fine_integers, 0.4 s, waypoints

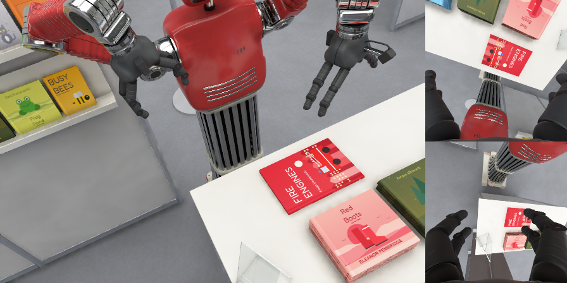R 390 -273 388, -10 23 -97, -16 96 24, 99, tips 18 -58 147, 18 57 147, -18 57 147, -18 -57 147. L 529 109 309, 0 0 -100, 33 -94 0, 126, tips 18 101 127, 18 -102 129, -18 -102 129, -18 102 129. Camera 972 -319 842, -64 15 -75, 40 90 -16
39034,-27322,38779,2622,-30321,-3613,9932,1842,-5835,14698,1842,5697,14703,-1843,5697,14702,-1843,-5696,14703,52891,10874,30912,-30938,-5256,47,12610,1842,10085,12709,1843,-10195,12890,-1842,-10198,12888,-1842,10196,12891

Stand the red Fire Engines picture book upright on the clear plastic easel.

40171,-25702,32728,4607,-28703,-8916,7480,1842,-4851,14702,1842,3962,14700,-1842,3962,14700,-1842,-3962,14700,53072,8684,22881,-29123,-11835,47,12610,1842,10098,12695,1842,-10221,12868,-1842,-10222,12867,-1842,10225,12866
